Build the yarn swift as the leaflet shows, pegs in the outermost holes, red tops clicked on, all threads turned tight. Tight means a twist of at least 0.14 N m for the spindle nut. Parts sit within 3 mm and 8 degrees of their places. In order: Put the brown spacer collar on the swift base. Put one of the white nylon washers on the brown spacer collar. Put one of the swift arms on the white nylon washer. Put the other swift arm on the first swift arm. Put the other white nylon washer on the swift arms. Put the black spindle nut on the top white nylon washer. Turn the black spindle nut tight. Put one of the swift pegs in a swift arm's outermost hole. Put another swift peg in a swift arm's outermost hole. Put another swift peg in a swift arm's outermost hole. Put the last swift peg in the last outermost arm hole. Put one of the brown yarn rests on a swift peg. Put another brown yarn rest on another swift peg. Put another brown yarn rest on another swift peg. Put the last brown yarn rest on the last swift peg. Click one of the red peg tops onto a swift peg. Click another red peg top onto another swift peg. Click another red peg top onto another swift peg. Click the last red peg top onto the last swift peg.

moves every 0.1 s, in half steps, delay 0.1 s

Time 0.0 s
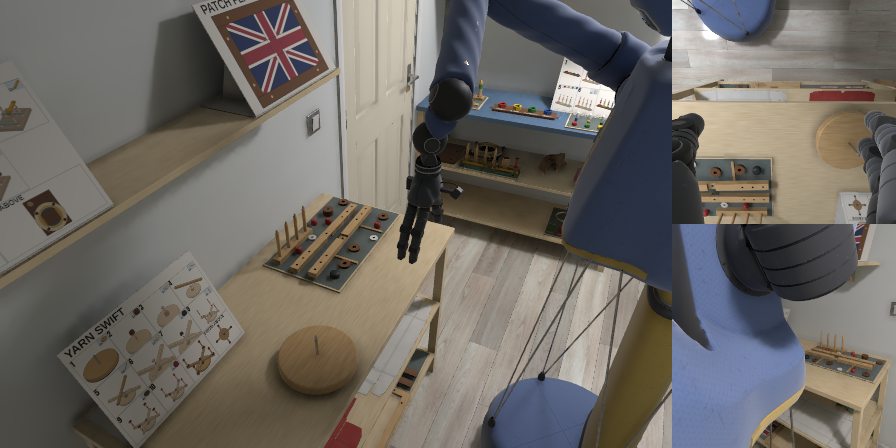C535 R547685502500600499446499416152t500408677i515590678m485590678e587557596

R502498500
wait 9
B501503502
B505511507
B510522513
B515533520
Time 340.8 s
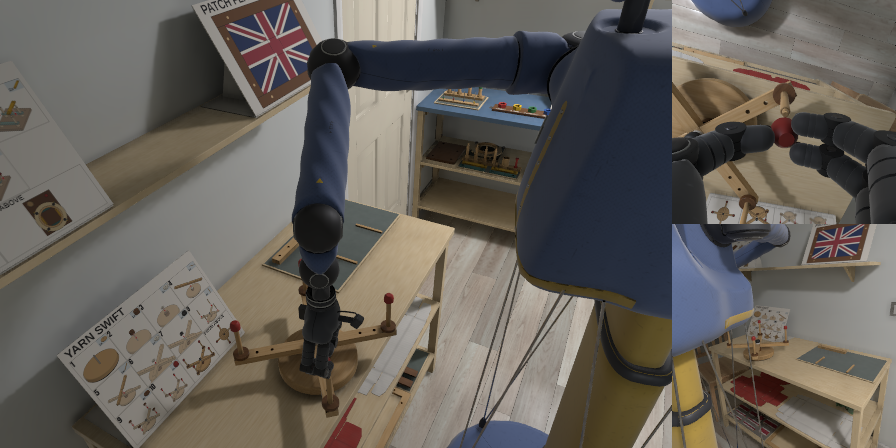C535 R485715429500600500468500405014t500480659i515516660m485516660e497585527

hold
hold
hold
R511512500488500512500
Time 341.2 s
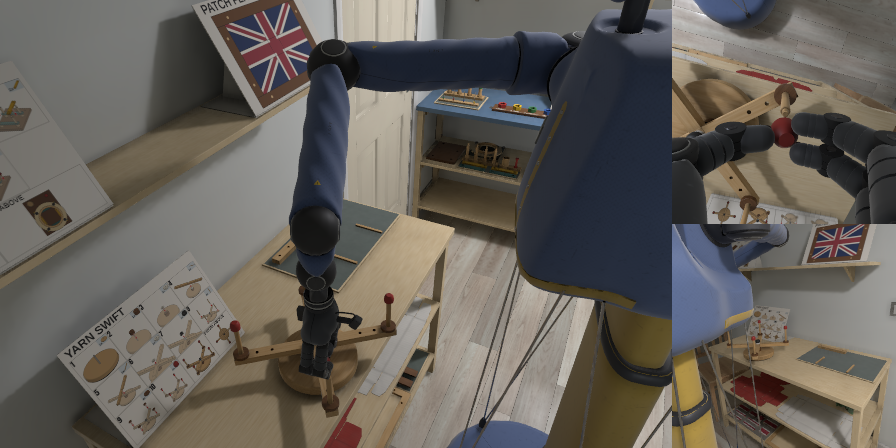C535 R485715429500600500468500405014t500480659i515516660m485516660e497585527

R518522501476500519500
R519522503480500515500e499526564
R512516501e500512526
R506512498
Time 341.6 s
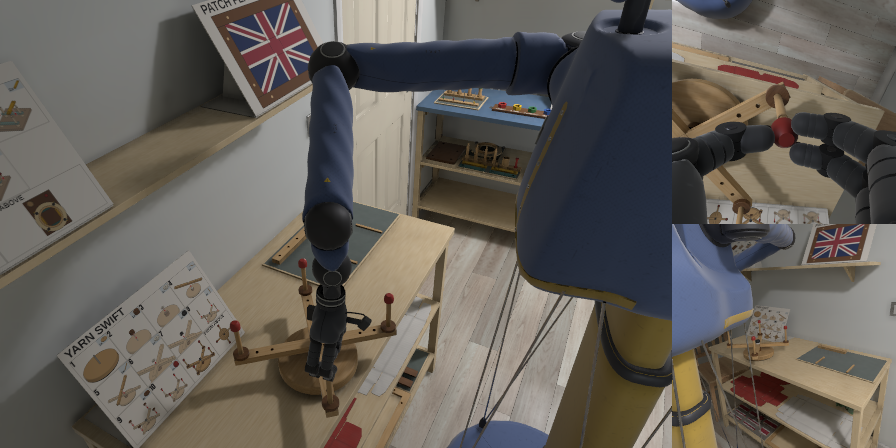C535 R487719429491599489469487406014t500480659i515516660m485516660e497589536

R501508497498500501500
hold
hold
hold
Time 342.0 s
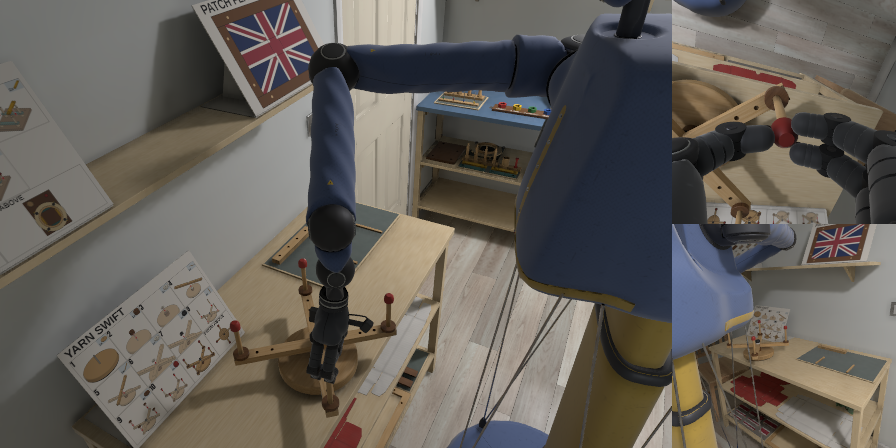C535 R487721429490599488469486406014t500480659i515516660m485516660e497590537

R500508500
R497510499
R497510497
R497508499
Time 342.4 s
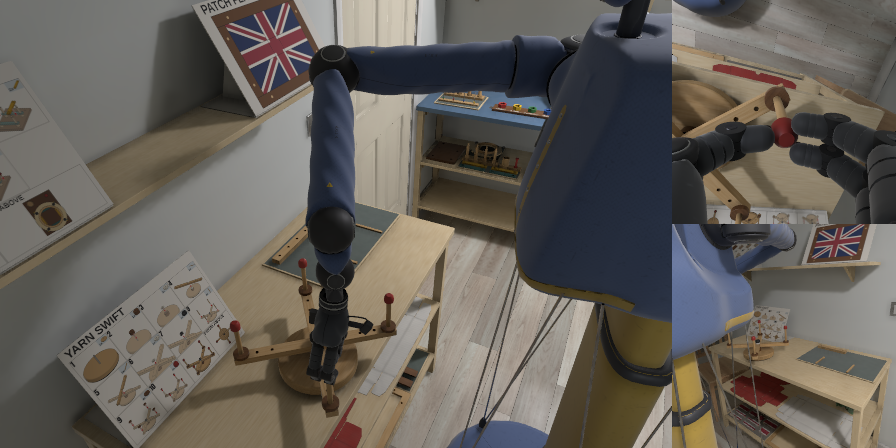C535 R487722429490599488469486406014t500480659i515516660m485516660e497591537

R500510500
R502508499
R504506498
hold
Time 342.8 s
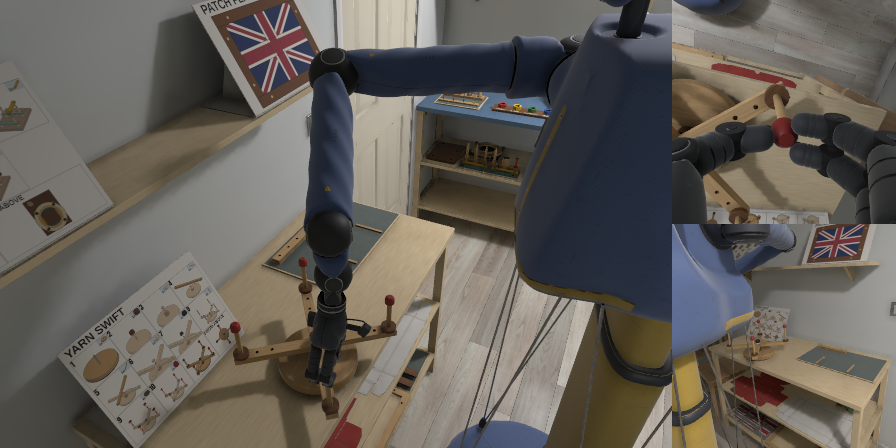C535 R486724429490599488469486406014t500480659i515516660m485516660e497593537

R504502498
Rm500499500
hold
hold
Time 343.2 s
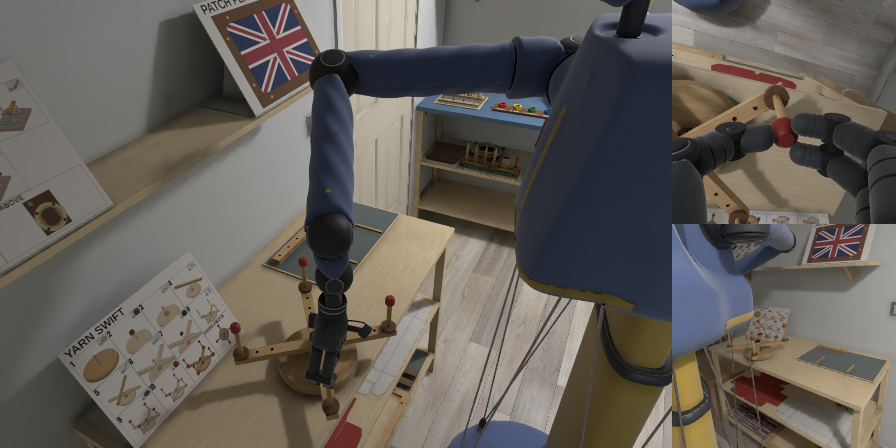C535 R486725429490599488469485406014t500480659i515516660m485516661e497593537

R503492501
R504484500
R504478498
R502476499
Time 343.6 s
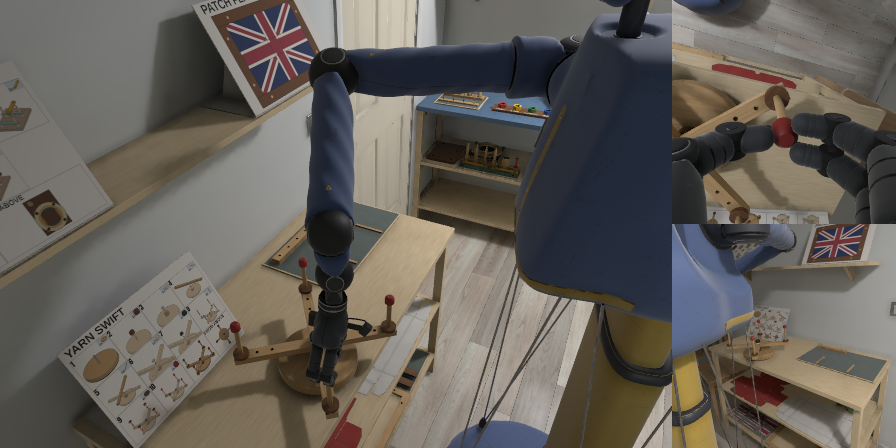C535 R487722429490599488469485406014t500480659i515516660m485516661e497591537

R502470499
R499468498504500498500i500500499e500476496
R492472497515500489500i500501500e499470459
R488482497522500481500i500499500e501474428
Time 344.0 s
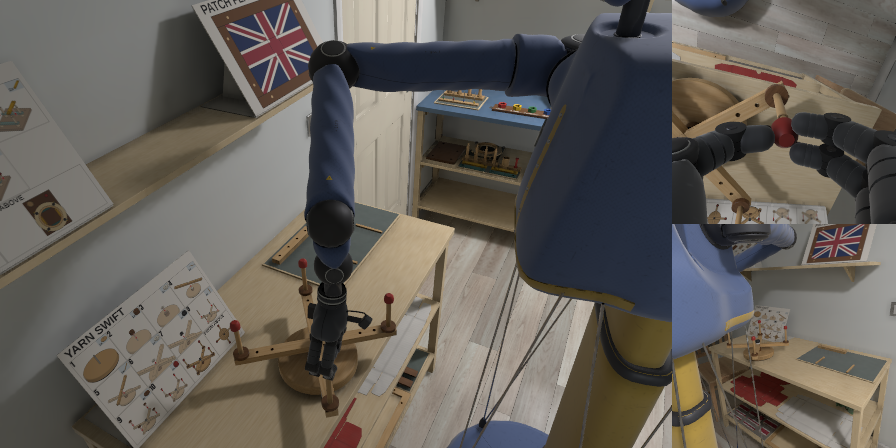C535 R486717429493599492469490406014t500480659i515516660m485516661e497586534

R492490492520500485500i500499500e501486438
hold
hold
hold
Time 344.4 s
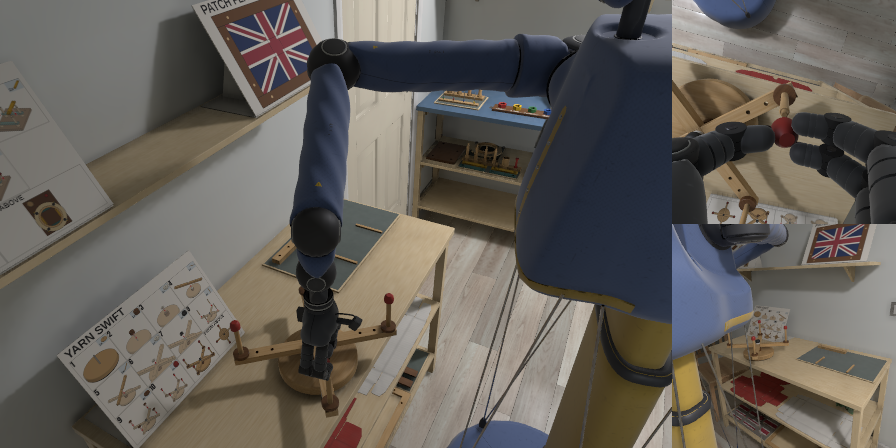C535 R485716429500600500468500405014t500480659i515516660m485516661e497584527

hold
hold
R504496498
R504494498
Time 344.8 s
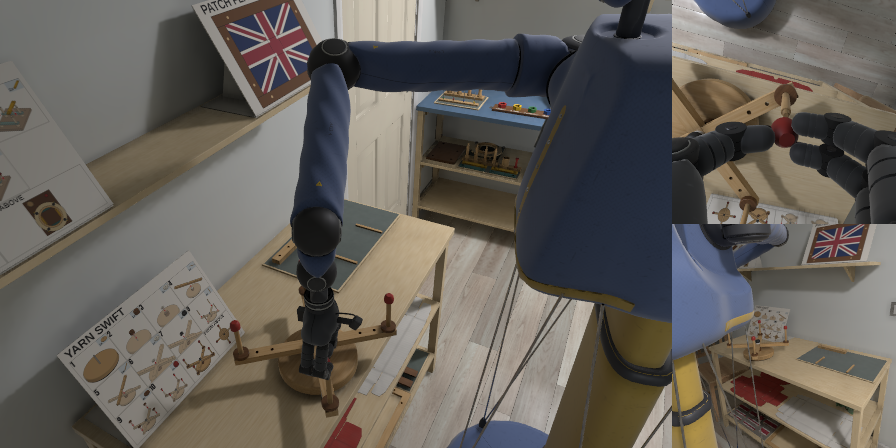C535 R485715429500600500468500405014t500480659i515516660m485516661e497584526

hold
hold
hold
R509510500486500513500
R517522499473500523500
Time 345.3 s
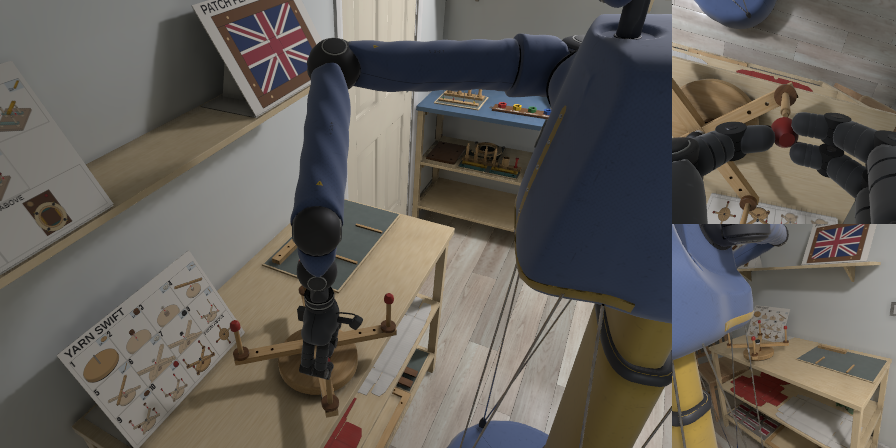C535 R485716429497600497468496405014t500480659i515516660m485516661e497585529

R517522504478500519500
R510512502
R504508498496500502500
R502508495
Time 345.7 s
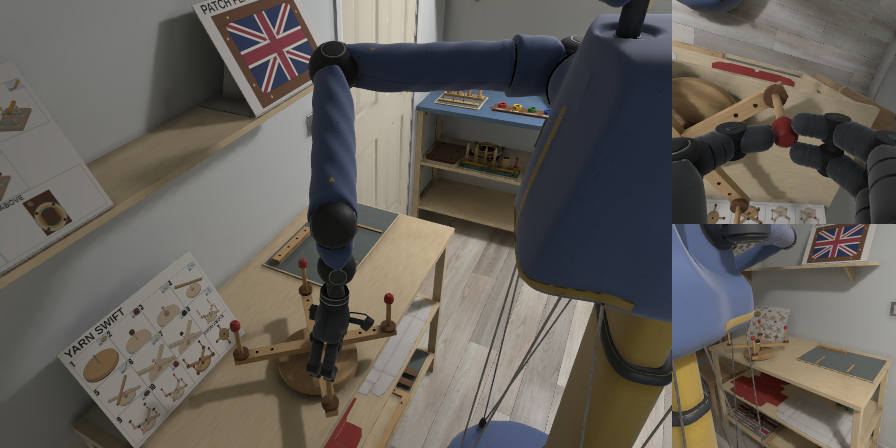C535 R487719429489599487469485406014t500480659i515516660m485516661e497589537

R501504497
Rt500500499
hold
hold
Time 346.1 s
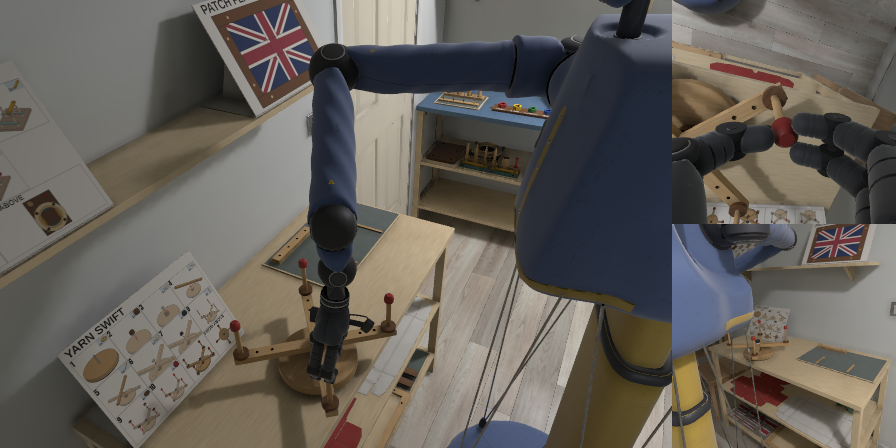C535 R487720429489599487469484406014t500480659i515516660m485516661e497590538

R499502498t500501500
R497506499
R497508499m500498499
R497508499
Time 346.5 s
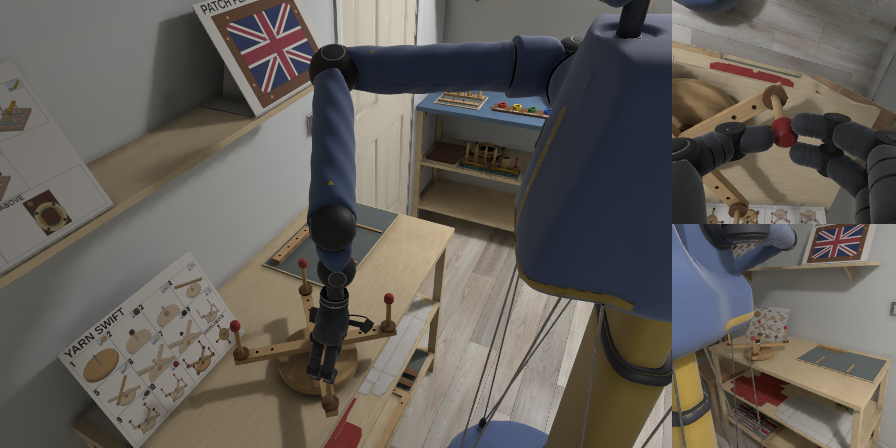C535 R486721429489599487469484406014t500480659i515516660m485516661e497591538

R499508498
R502508499
R504506498
R504504498
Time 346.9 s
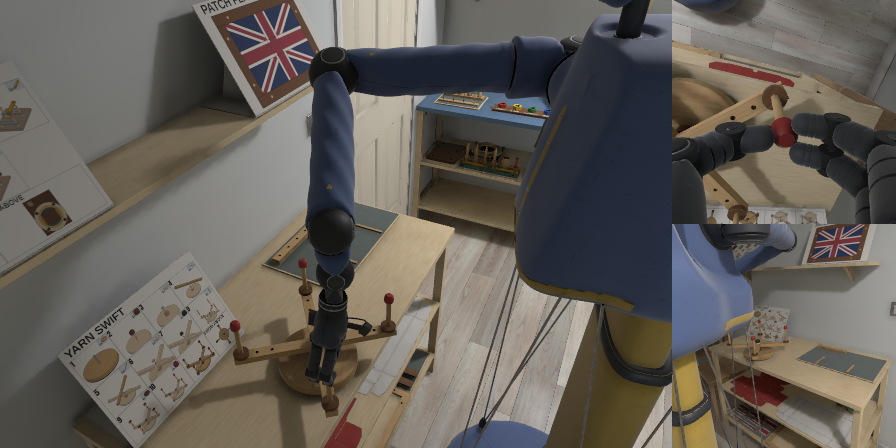C535 R486724429489599487469484406014t500480659i515516660m485516661e497593538

hold
Rm500499499
hold
hold
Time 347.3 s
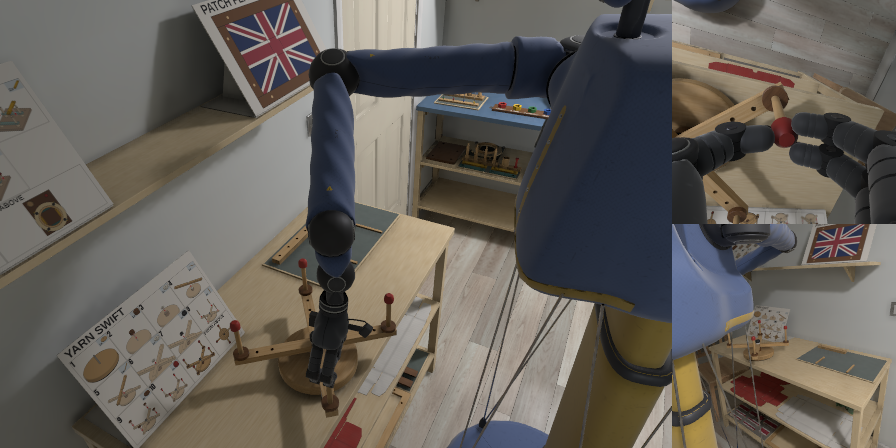C535 R486724429489598487469484406014t500480659i515516660m485516661e497593538

R503504497503500501500t500503499i500498499m500497499
R503512492505500502500t500507497i500495498m500494498
R505518487510500502500t500511495i500492496m500491496e498504455
R506520484510500502500t500511494i500491495m500490495e499500448
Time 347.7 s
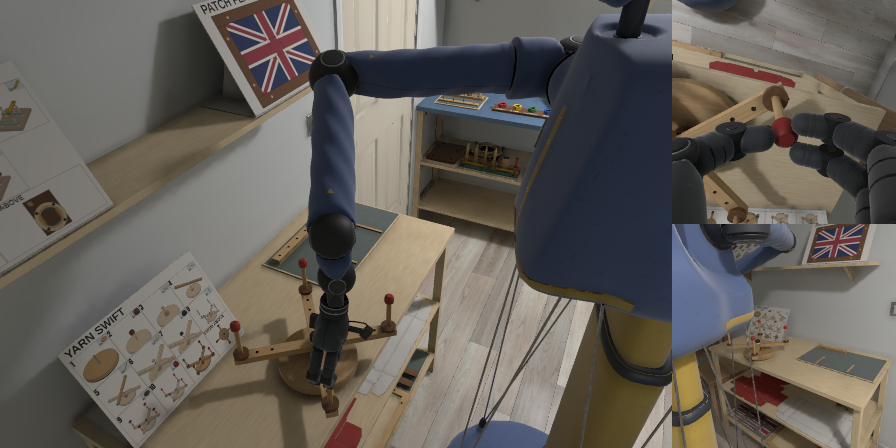C535 R486726428488599489469486406013t500481659i515516660m485516661e497593533

R505520487510500502500t500512493i500490495m500489494e499504457
R504520489507500501500t500511494i500491495e501518471
R503520497t500512493i500490494e500528491
R503522501t500513493i500489494m500488494e501538502
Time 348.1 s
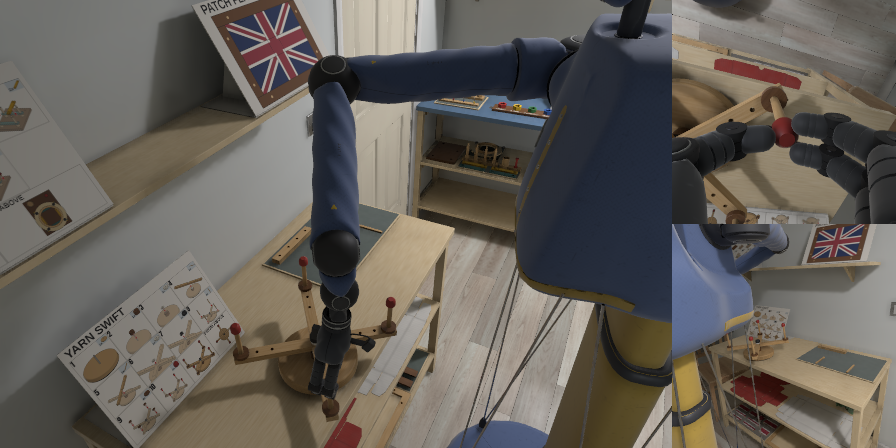C535 R487729425487599495469491405013t500481659i515516660m485516661e497595526

R501522502t500515491i500487493m500486493e501544513
R501520502e501540513
R501520502e501532508
Ri500487494m500485493
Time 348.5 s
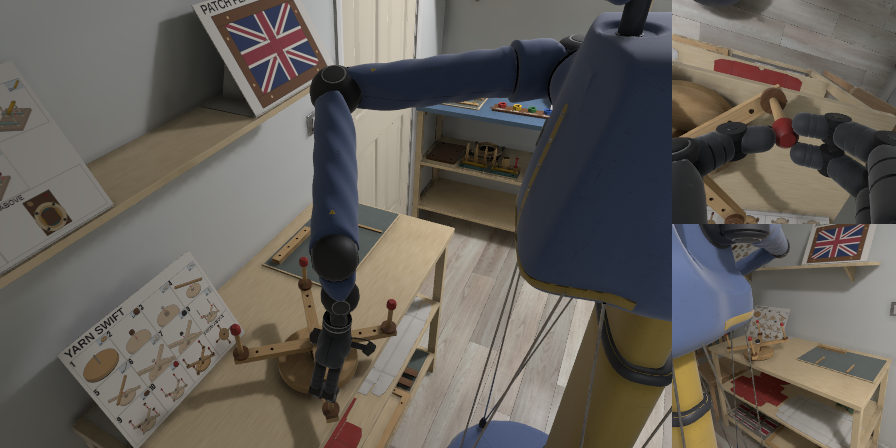C535 R487731426487599495469491405013t500481658i515516659m485517660e497601528

R501518502
hold
R502516504
hold
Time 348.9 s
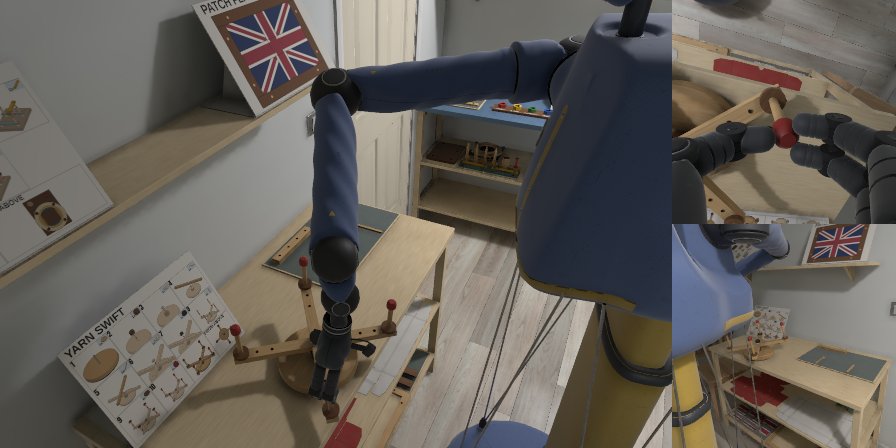C535 R487731425487599495469491405013t500481658i515516659m485517660e497601528

R502514504
R502500504
R502486504
R501478508496500500500
R501474513490500498500
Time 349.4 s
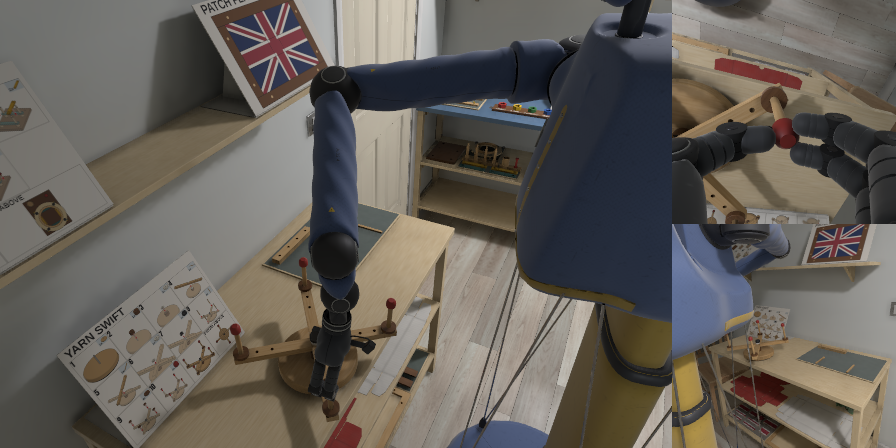C535 R487728427487599493469489405013t500481658i515516660m485516661e497600530

R500474515490500498500
R500478511492500497500t500512493i500490495m500489494
R502486504t500504498i500497498m500496498
R501494502498500501500t500499500i500501500m500501500
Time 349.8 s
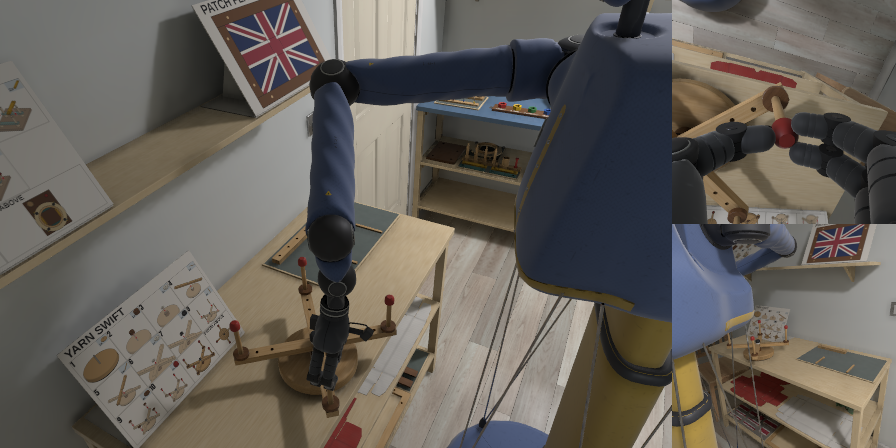C535 R487725429489599488469485406013t500481658i515516660m485516661e497599538

Rt500498500i500503500m500503500
Rt500496500i500504500m500504500
Rt500495500i500505500m500505500
Ri500505500m500505500
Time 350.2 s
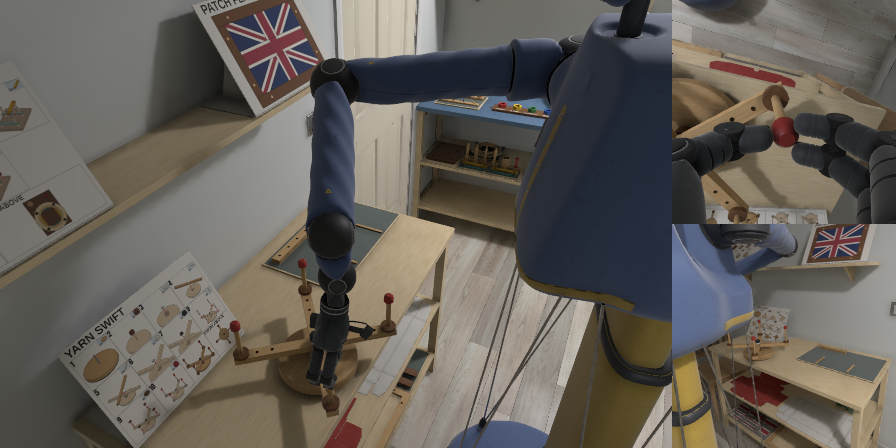C535 R486725429488599488469485406020t500477658i515519660m485520661e497599539

Rt500498500m500503499
hold
hold
Rt500501500
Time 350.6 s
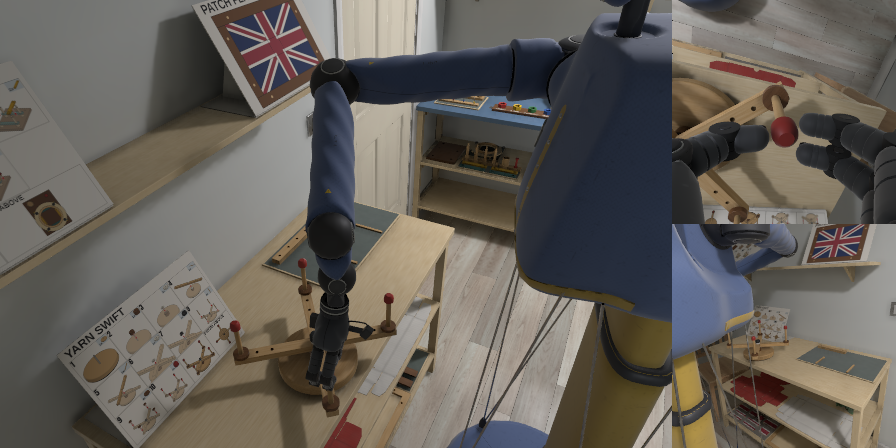C535 R486725429488599488469485406024t500476658i515523660m485522660e497599539

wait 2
R503484497t500492500i500508500m500508500
R503468497
R502448499e499464507
R504434498t500498500i500502500m500502500
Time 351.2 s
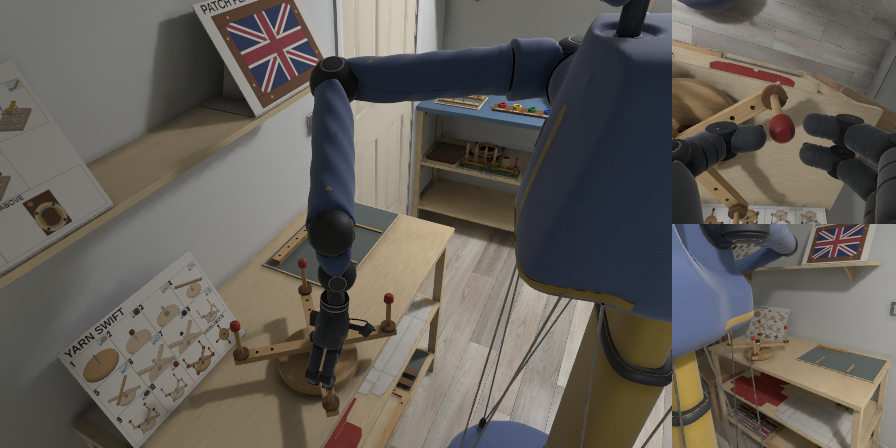C535 R486719429488599488469485406038t500469658i515530660m485529660e497595539

R515420489t500494502i500506502m500506502
R533420481t500495502e501452493
R547428473i500505501m500505501e501458482
R554442468e501466473
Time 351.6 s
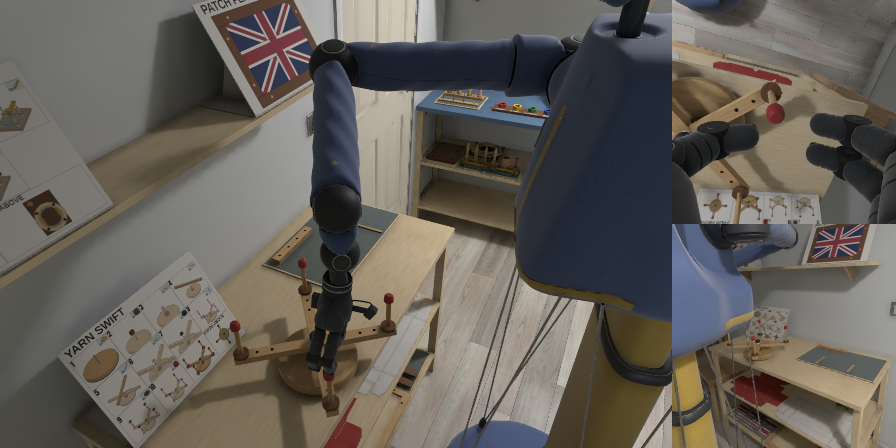C535 R491705426488598488469484406048t500464660i515534662m485534662e497585538

R546460471e500480476
R534476478e500488485
R520486487
hold
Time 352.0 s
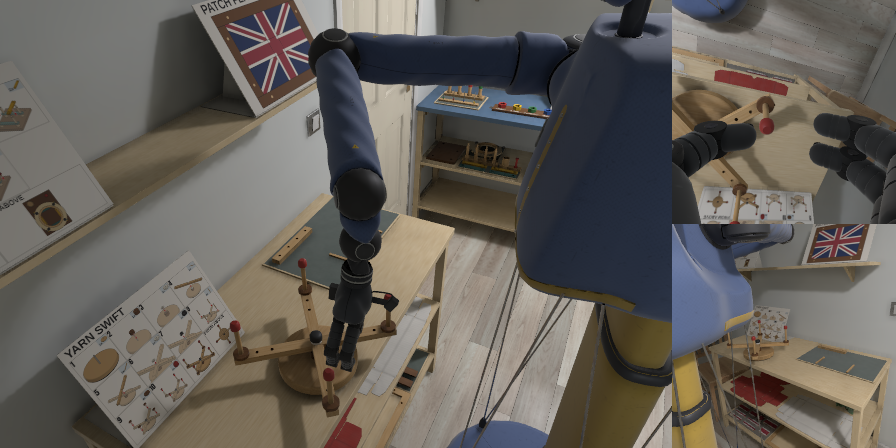C535 R499697421488599488469485406050t500463660i515535661m485535662e497581533

hold
hold
hold
hold
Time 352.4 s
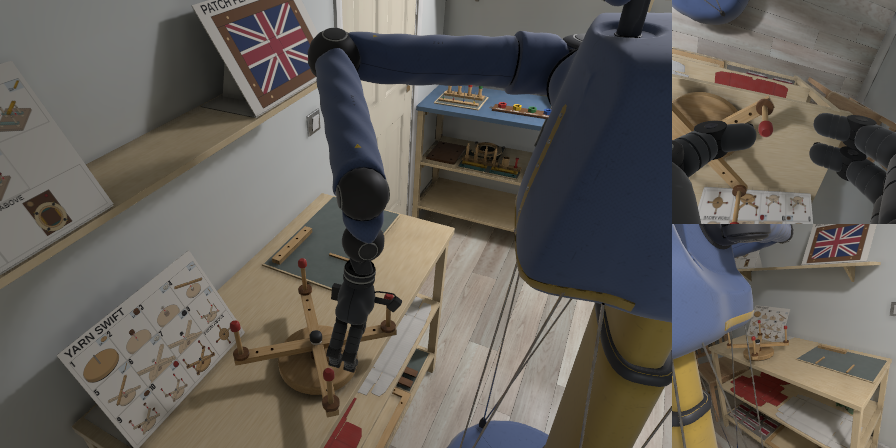C535 R499697421488599488469485406050t500463660i515535661m485535662e497581533

hold
hold
hold
hold
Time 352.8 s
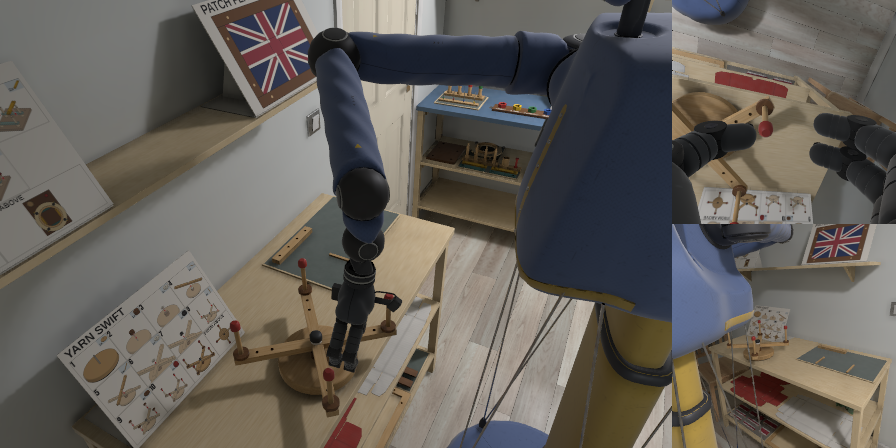C535 R499697421488599488469485406050t500463660i515535661m485535662e497581533

hold
hold
hold
hold
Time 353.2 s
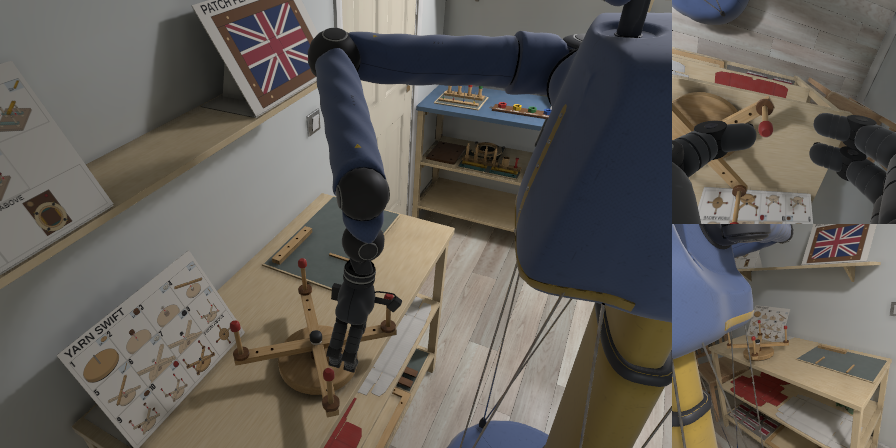C535 R499697421488599488469485406050t500463660i515535661m485535662e497581533

done
